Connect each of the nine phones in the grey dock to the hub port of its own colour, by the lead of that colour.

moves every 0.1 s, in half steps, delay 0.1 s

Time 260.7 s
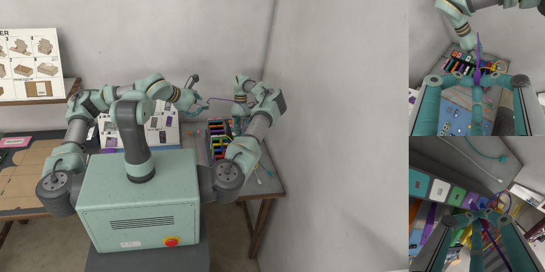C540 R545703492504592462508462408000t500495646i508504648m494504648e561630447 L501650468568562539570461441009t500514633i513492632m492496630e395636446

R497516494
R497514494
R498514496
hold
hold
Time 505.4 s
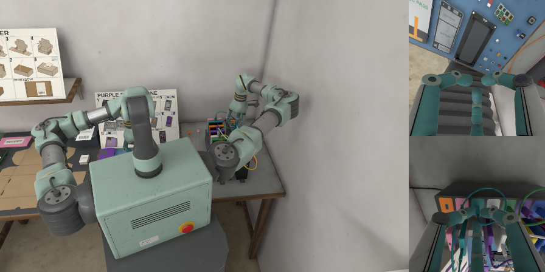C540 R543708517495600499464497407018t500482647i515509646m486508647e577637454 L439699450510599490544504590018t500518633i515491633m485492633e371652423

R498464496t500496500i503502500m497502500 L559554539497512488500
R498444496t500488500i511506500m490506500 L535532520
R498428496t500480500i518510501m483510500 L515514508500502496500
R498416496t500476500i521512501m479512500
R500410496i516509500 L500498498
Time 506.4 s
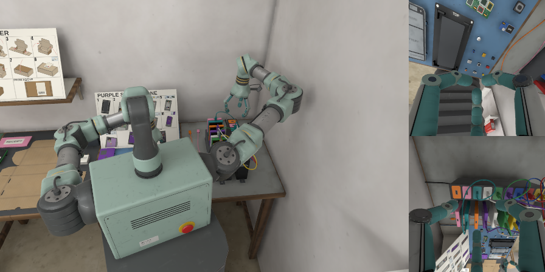C540 R542684516494600499464497407076t500454646i540523647m461523647e577628453 L451711458516598485552505586019t500518633i515491633m485491633e383660427

R470406502
R464406503
R460408501t500504500i496498500m504498500
R445420495496502500500t500512500i490494500m511494500e448446521
R424434487492504503500t500512500i489494500
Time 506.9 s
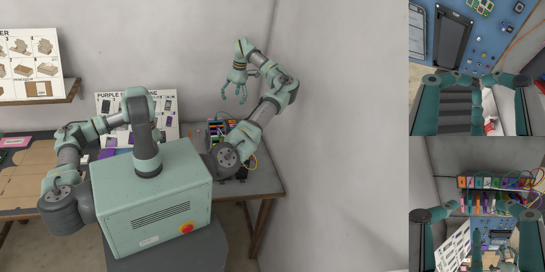C540 R537667518494600499464497407075t500455646i540523647m461522647e572620455 L451711458516598485552505586019t500518633i515491633m485491633e383660427

R392456475486506504500t500512500i489494500m510494500
R365474465483510506500t500503500i496497499m504497499
R345488457479510507500t500506498i492495497m509495497
R335494452475512507500t500501500i498499500m502499500
R333498451475512509500t500504499i495497499m505497499
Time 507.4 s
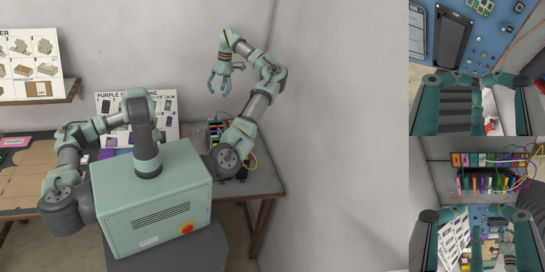C540 R517659513492599491460488409046t500468646i527515646m474515646e561613461 L451710458516598485552505586019t500518633i515491633m485491633e383660427

R331498451475514509500t500499501i501501501m499501501
R333498451475514509500t500503500i496498499m504498499
R333498451475512509500t500499501i502501501m497502501
R334498450475512509500
R339498452477512509500m497502501
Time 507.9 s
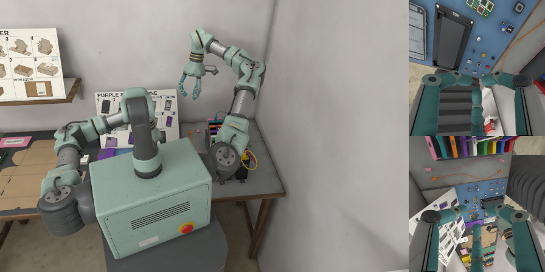C540 R484658504485596476453471416039t500472646i523514646m477513646e543613469 L451711458516598485552505586019t500518633i515491633m485491633e383660427

R360498457479512509500
R389498466485508506500
R431498476491506505500
R464498484
R485498492498502502500
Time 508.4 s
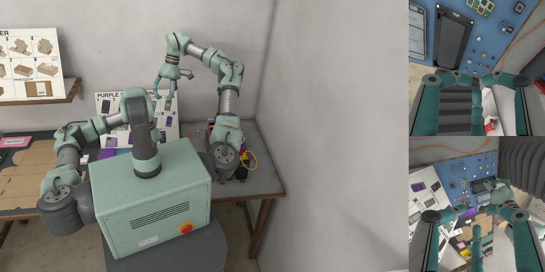C540 R459658497479591465450459424044t500470647i526515647m474515647e526616474 L451711458516598485552505586019t500518633i515491633m485491633e383660427

R495498495
hold
hold
hold
hold
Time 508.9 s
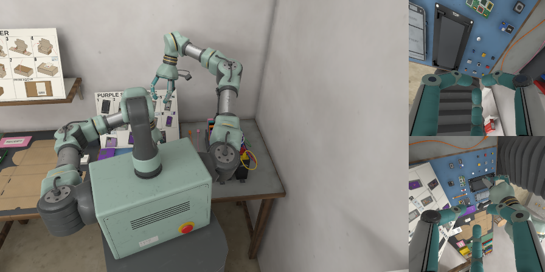C540 R457658496478591464450458425044t500470647i526515647m474515647e525617474 L451711458516598485552505586019t500518633i515491633m485491633e383660427

hold
R499498494
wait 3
B500500499
R500498496 B500501493
B499502481
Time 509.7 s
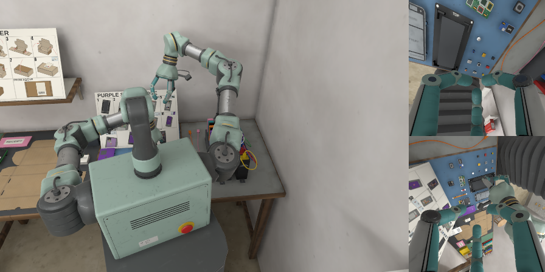C540 R457659496478591464449458425044t500470647i526515647m474515647e525617474 L451711458516598485552505585019t500518633i515491633m485491633e383660427

B498504466
B498506452
B498508440
B497509431
B496509425
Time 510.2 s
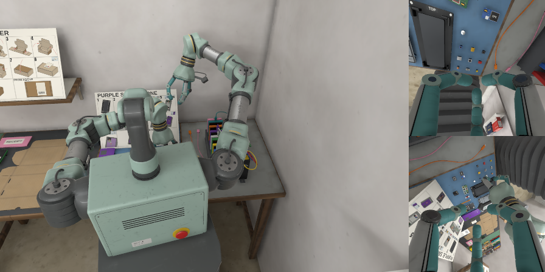C540 R477659495473591468438458433044t500470647i526515647m474515647e538617464 L465711457514598483564505577019t500518633i515491633m485491633e391660437

B497509422
B497509421
B497510423
B497509429
B497508437
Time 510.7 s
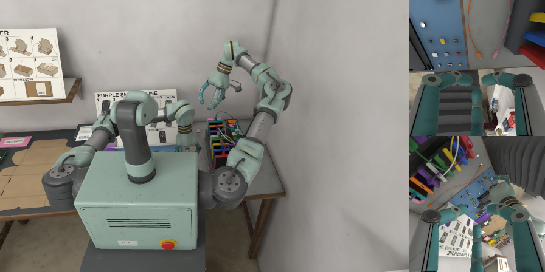C540 R510659484465591477423458453044t500470647i526515647m474515647e561617439 L489711452508598480583505556019t500518633i515491633m485491633e412660452

B498506447
B498505459
B499503473
B499502487
hold
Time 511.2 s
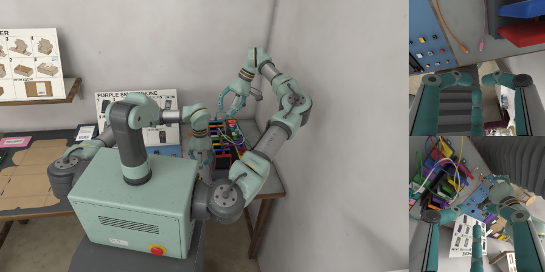C540 R527659475462591482416458465044t500470647i526515647m474515647e571617420 L501711446505598479590505543019t500518633i515491633m485491633e427660458

hold
hold
hold
hold
L501514494
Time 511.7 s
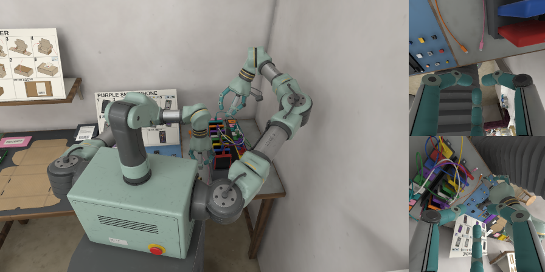C540 R527659475462591482416458465044t500470647i526515647m474515647e571617419 L500711446505598479590505543019t500518633i515491633m485491633e427660458

L505536491
L514574482
L521606477
L527620470
L525612473
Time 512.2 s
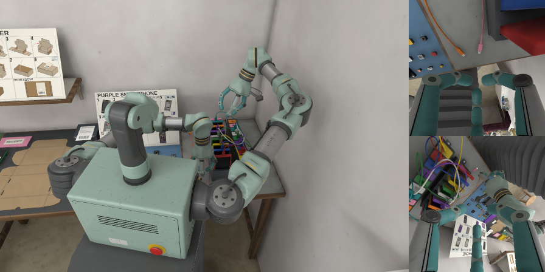C540 R527659475462591482416458465044t500470647i526515647m474515647e571617419 L503722444505597478590505543019t500518633i515491633m485491633e429666457

L518580480
L508548487
hold
hold
L498500498
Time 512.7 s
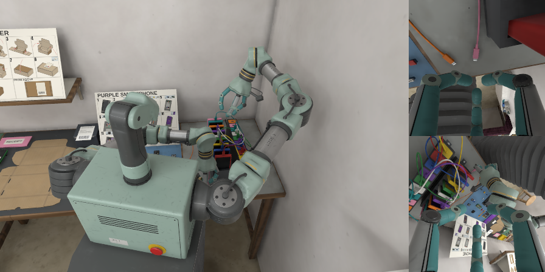C540 R527659475462591482416458465044t500470647i526515647m474515647e571617419 L506735441505598478590505543019t500518633i515491633m485491633e433675453

hold
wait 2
L499514504
L499532510
L500552518
L501560522500502500500e510536481
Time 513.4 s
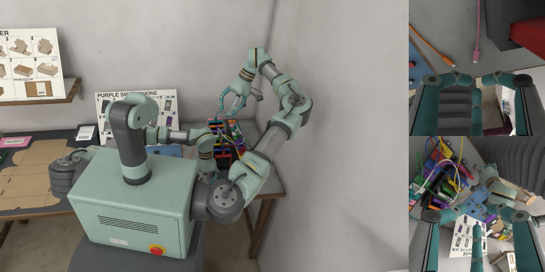C540 R527659475462591482416458465044t500470647i526515647m474515647e571617419 L506737441505598478590505543019t500518633i515491633m485491633e433676452

L500554516e510532483
L499544510
L498532502
L498524500
L498516498
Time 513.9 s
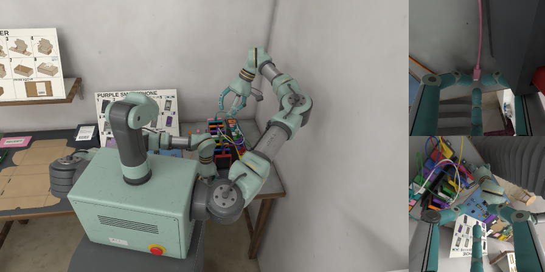C540 R527659475462591482416458465044t500470647i526515647m474515647e571617419 L507747445505597478591505542019t500518633i515491633m485491633e434682449

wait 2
Li501500501
hold
Li502500502
hold
L498498496
Lt500495500i499502502m504502500
L498496496i497502502
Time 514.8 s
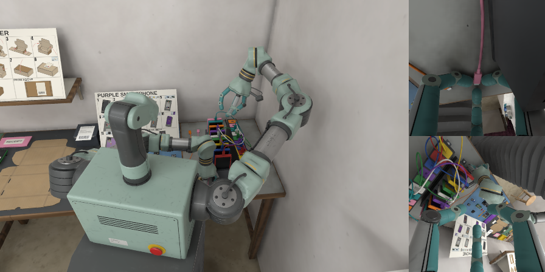C540 R527659475462591482416458465044t500470647i526515647m474515647e571617419 L507749445505598479591505542018t500517633i514491631m485491633e434683449

Lt500495500i497502501m504503500
Lt500500499i500501500m501501499
Lt500498497i497502497m502502497
Lt500497497i496503496m503501497
Lt500496498m503502498
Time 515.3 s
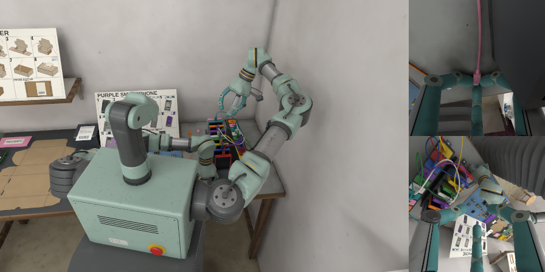C540 R527659475462591482416458465044t500470647i526515647m474515647e571617419 L507749445505598478591505542011t500514632i512492632m489494631e434683449

Lt500497499i498503498m501500500
Lt500498499i499503499m499500501
Li499504499
hold
hold
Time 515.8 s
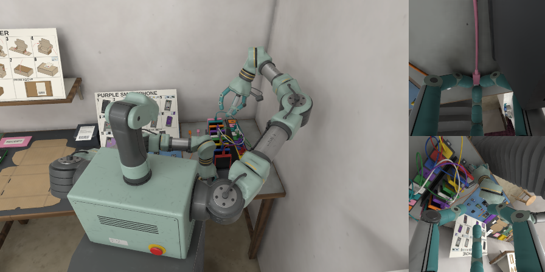C540 R527659475462591482416458465044t500470647i526515647m474515647e571617419 L507749444505597478591505542010t500514633i512491632m490495631e434683449

hold
L498498500
L500498500
hold
hold
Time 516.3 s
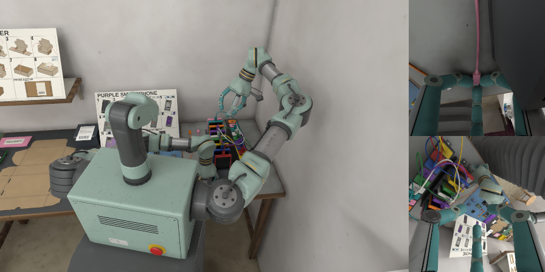C540 R527659475462591482416458465044t500470647i526515647m474515647e571617419 L507749445505598478591505542011t500514633i512492632m490495631e434683449

hold
L498494498i498504498
L496490499t500497499i497504498m501500500
L490476499i497505497m501500499
L480462499
L464444499t500497498
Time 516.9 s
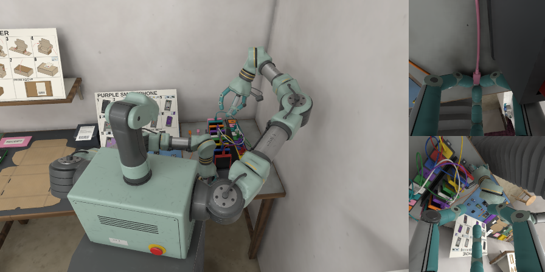C540 R527659475462591482416458465044t500470647i526515647m474515647e571617419 L506748445505598478591505542010t500514633i512492632m491495630e434682449

L452428500
L454402506500498502500
L465380512500496502500
L480356521500494504500e492410531
L493340525500492504500e505398528
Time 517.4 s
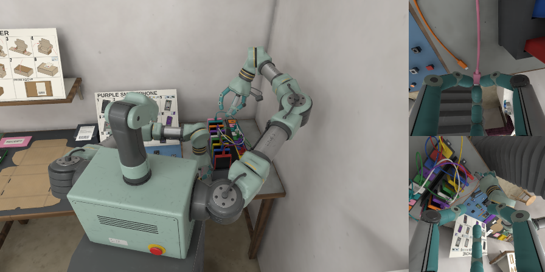C540 R527659475462591482416458465044t500470647i526515647m474515647e571617419 L499731446505598479590505543010t500514633i513492632m491495630e427674455

L500332528501492506500e515386522
L502328528501492506500e516382516
L502326528499492506500
L502324528499492506500
L502324530500494504500
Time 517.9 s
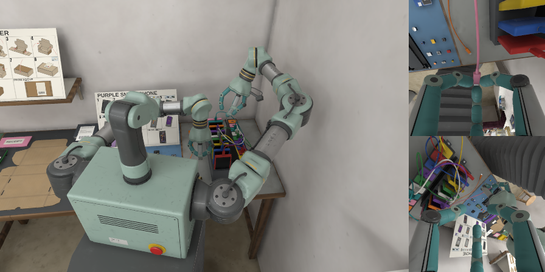C540 R527659475462591482416458465044t500470647i526515647m474515647e572617419 L499700452502598479587508548010t500514633i513492632m491495630e428653459

L500326528504496503500
L495326527510504503500
L489326524518510502500
L483324522522518501500e507362463
R496498497 L478326521528522498500e498362456
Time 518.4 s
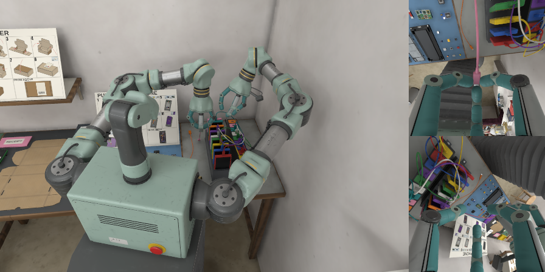C540 R527659475462591482416458465044t500470647i526515647m474515647e572617419 L499666458500599485588507548010t500514633i513492632m491495630e431625457

R492500497 L476326517532526496500e492368449
R486502500500502500500 L475328513537532491500
R470510504498504502500 L474328505545538486500
R452520506497508506500 L472330500550544484500
R433530510495510509500 L471332494554548479500
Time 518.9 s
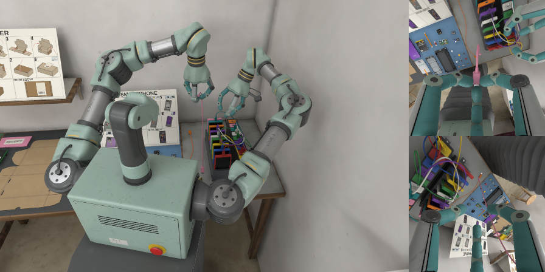C540 R525660475461590482416457466044t500470647i526515647m474515647e571618419 L495634462504600508595494530010t500514633i513492632m491495630e428599448

R423536514495512509500 L471336494556550479500
R423536514495512509500 L473348491552548479500e439440461
R429532511497510508500 L477366493546542482500
R446524507497508506500 L483402494533530488500
R466514504 L489438495521518491500
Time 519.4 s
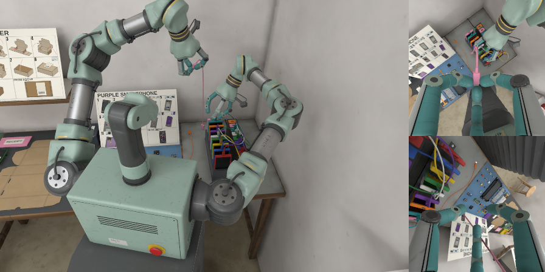C540 R511666478455587482417451474044t500470647i526515647m474515647e568624424 L491604462524590537597477494010t500514633i513492632m491495630e416584439

L494468497
L498486498506504497500
L498494498
R496498497
hold
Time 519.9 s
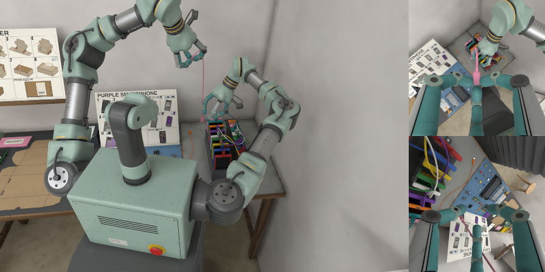C540 R509668479453587482417450476044t500470647i526515647m474515647e566626426 L491598462528587541596475486010t500514633i513492632m491495630e413581437

hold
hold
hold
L498500496
hold
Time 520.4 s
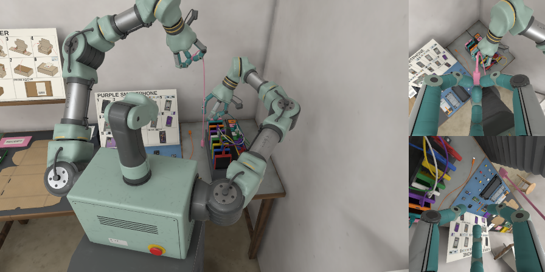C540 R508668479453587482417450475044t500470647i526515647m474515647e566626426 L491598462529586541596475486010t500514633i513492632m491495630e412581437

hold
hold
hold
hold
hold
